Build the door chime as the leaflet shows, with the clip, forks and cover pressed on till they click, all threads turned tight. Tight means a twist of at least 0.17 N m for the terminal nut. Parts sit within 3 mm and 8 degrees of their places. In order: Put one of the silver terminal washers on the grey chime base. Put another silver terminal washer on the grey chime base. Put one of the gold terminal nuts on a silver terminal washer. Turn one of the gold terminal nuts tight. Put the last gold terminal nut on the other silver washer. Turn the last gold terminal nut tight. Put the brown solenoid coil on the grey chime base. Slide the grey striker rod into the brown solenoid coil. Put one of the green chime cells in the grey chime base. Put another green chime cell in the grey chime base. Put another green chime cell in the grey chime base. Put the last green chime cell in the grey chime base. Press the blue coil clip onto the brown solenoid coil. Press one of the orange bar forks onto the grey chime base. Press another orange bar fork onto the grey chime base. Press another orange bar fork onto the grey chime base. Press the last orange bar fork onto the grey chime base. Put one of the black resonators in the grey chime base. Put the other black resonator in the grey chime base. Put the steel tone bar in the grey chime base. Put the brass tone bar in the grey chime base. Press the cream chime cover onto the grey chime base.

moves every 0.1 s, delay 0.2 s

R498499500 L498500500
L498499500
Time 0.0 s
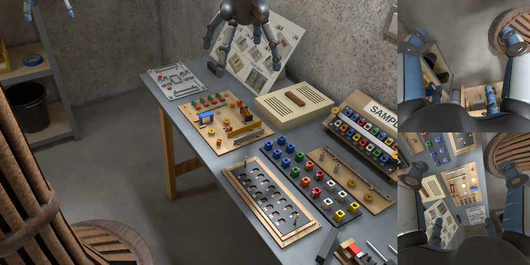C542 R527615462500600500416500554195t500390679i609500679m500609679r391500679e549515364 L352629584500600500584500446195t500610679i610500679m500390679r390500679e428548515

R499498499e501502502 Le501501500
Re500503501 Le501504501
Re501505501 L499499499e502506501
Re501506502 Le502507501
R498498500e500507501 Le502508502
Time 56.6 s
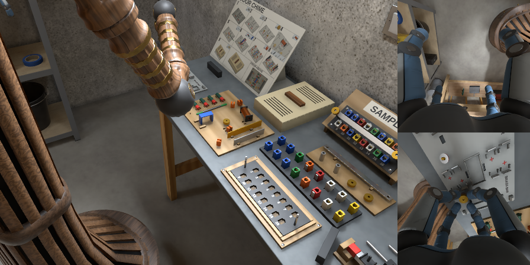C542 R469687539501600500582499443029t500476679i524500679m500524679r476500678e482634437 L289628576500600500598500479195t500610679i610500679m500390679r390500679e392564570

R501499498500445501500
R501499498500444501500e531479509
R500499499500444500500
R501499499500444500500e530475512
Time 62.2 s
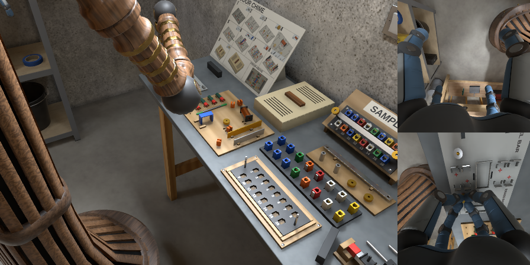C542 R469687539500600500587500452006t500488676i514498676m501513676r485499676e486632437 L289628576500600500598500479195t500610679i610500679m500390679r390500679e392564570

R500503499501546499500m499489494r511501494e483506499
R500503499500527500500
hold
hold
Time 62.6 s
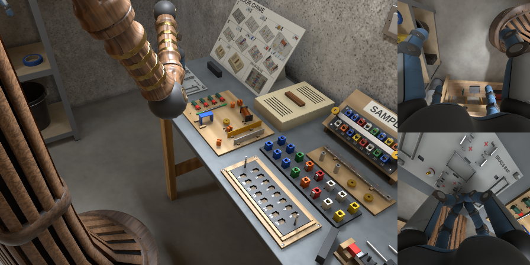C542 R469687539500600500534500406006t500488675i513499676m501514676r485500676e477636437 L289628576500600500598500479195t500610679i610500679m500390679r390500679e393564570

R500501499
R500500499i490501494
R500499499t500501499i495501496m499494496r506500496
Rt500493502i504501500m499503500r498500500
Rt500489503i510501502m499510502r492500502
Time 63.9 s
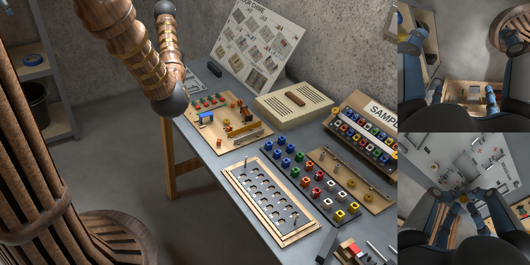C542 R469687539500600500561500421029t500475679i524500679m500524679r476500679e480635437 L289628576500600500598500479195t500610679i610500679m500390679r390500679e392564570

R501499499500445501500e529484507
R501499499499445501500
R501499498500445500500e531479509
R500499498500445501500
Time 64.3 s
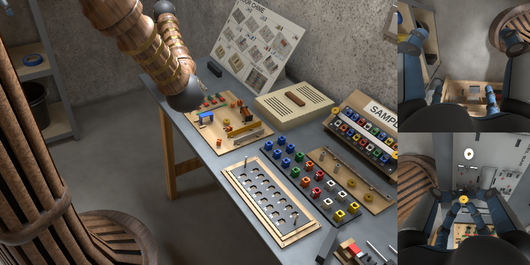C542 R469687539500600500600500502029t500475679i524500679m500524679r476500679e494628438 L289628576500600500598500479195t500610679i610500679m500390679r390500679e392564570

R501499499500445501500e530476511
R500499499500445501500
R500499499500445500500e527473514
R500499499500445500500
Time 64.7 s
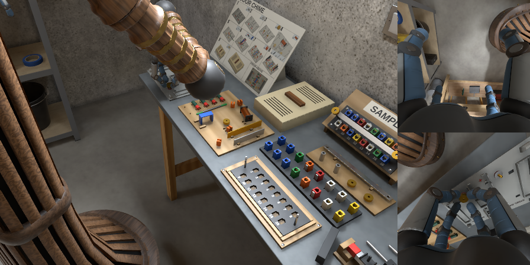C542 R469687539500600500572500569029t500475679i524500679m500524679r476500679e504621441 L289628576500600500598500479195t500610679i610500679m500390679r390500679e392564570

R501499499499446501500
R500499499499446501500e520472516
R500498499500447501500
R501498499500448501500
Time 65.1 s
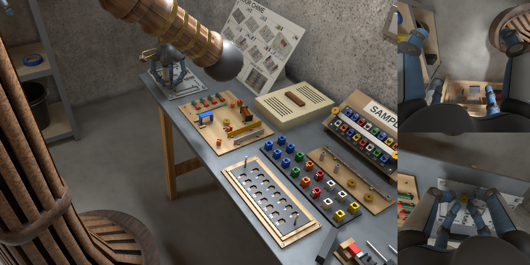C542 R469687539501600500497500600029t500475679i524500679m500524679r476500679e515609446 L289628576500600500598500479195t500610679i610500679m500390679r390500679e392564570

R501499499500448500500e513472515
R500499499500448500500
R500499499500449500500
R500499498500450501500e508476515
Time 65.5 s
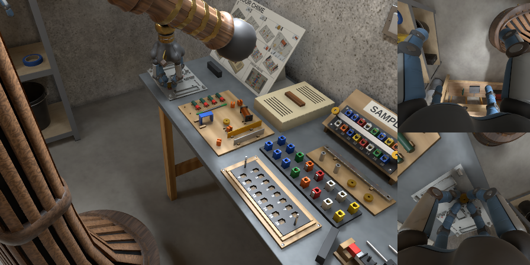C542 R469687539501600500425500566029t500475679i524500679m500524679r476500679e523597451 L289628576500600500598500479195t500610679i610500679m500390679r390500679e392564570

R500499498500450501500
R500499499500450500500
R500499499500450500500
R501499498500450500500e503477515
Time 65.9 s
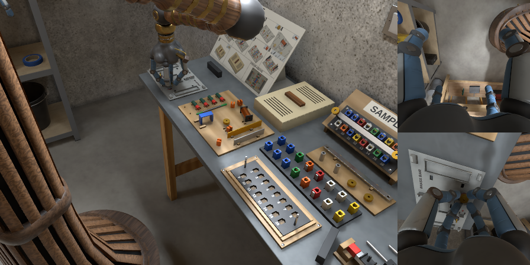C542 R469687539500600500401500485029t500475679i524500679m500524679r476500679e527584459 L289628576500600500598500479195t500610679i610500679m500390679r390500679e392564570

R501499498500450500500
R500499499500450500500
R500499499500451501500
R500499499500452501500e499480513
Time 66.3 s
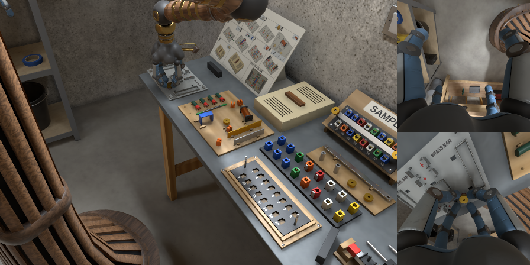C542 R469687539500600500432501426029t500475679i524500679m500524679r476500679e529576463 L289628576500600500598500479195t500610679i610500679m500390679r390500679e392564570

R501500498500463500500t500506500i495500500m500496500r505500500
R501500499500483500500
R500501499t500505500i495500500m500495500r505500500
R500500498t500503498i496500498m500496498r504500498
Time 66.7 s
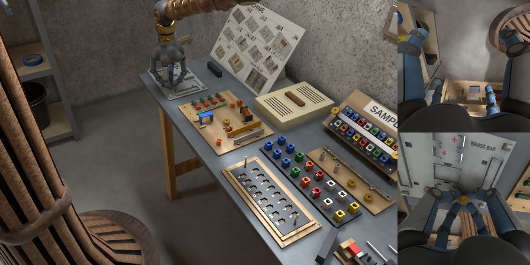C542 R469687539500600500494500400027t500477679i523500679m500523679r477500679e529568468 L289628576500600500598500479195t500610679i610500679m500390679r390500679e392564570

R500500498500512500500t500505497i493500496m500493496r507500496
R500501498500531500500
R501501498500544500500t500505498m500495498
R500503498500549500500i496501499r504500499e497521491
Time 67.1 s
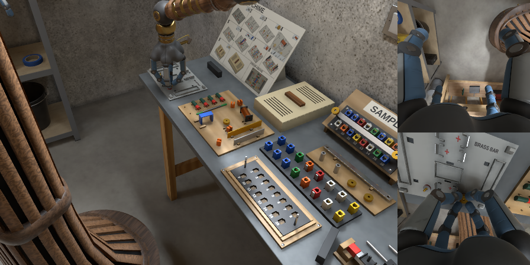C542 R469687539500600500484500401015t500483678i517499677m500517677r483500677e529571466 L289628576500600500598500479195t500610679i610500679m500390679r390500679e392564570

R500503499500550499500i496501499m500497499r504500499
R500503499500551499500t500502499i495501498m499495498r505499498
R500504499500551500500t500503499i494501497m499494497r506499497
R501504499500552500500t500503498i493501496m499493496r507499496e494525487
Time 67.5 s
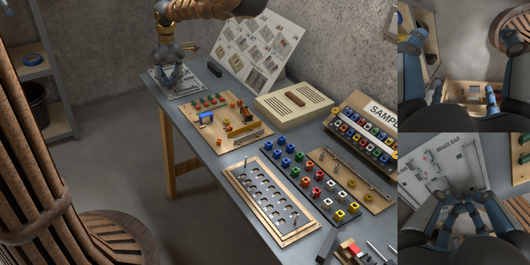C542 R469687539500600500422500438009t500487676i514499676m501515676r485501676e528580461 L289628576500600500598500479195t500610679i610500679m500390679r390500679e392564570

R501504499501552500500t500503498i491501495m499492495r508500495e493524488
R501504499501552500500t500503498i490501495m499491495r509500495e492525487
R501504499500552500500t500504498m499490495r510500495e490527488
R501504499500552500500i489501494r510500494e488528488
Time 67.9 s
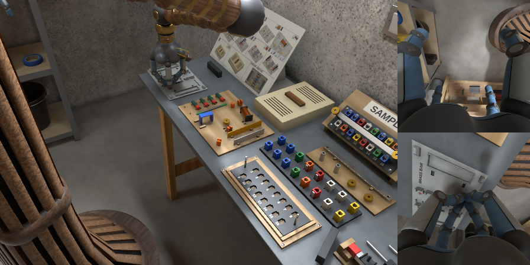C542 R469687539500600500401500511007t500488675i514499676m501514676r486500676e526590455 L289628576500600500598500479195t500610679i610500679m500390679r390500679e392564570

R501504499500553499500e486528487
R501504499500554499500t500503498i491501495m499492495r509500495e484529487
R501504499500554500500m499493496r508500496e483529487
R501504498500554500500t500502499i492501496m499494496r507500496e481528487
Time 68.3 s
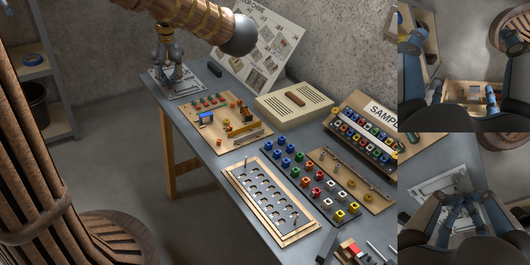C542 R468687539500600500430500572006t500488676i514499676m501514676r486500676e522598451 L289628576500600500598500479195t500610679i610500679m500390679r390500679e392564570

R501504498500555499500e479528487
R501504498500555499500t500503499m499493496r508500496e477528488
R501504498500555500500e475528488
R501504498501556500500e473527489
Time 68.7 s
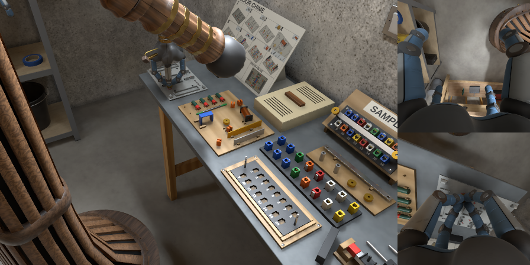C542 R469687539500600499505501600006t500488676i514498676m501514676r486500676e514610446 L289628576500600500598500479195t500610679i610500679m500390679r390500679e392564570

R501504498500557499500t500502499m499494497r507500496e471526490
R501504498500557499500t500501499i494502497m499495497r506500497e469524492
R500504498500557499500m499496498r505500497e469522493
R500504498500557499500i495502498r504500498e469520494
